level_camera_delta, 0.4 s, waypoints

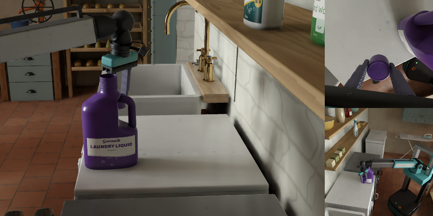R -148 470 1427, -10 99 7, -57 0 -82, 56. Camera 1473, 0 33 95, 100 0 0

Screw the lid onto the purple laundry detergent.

R477364436500509500490
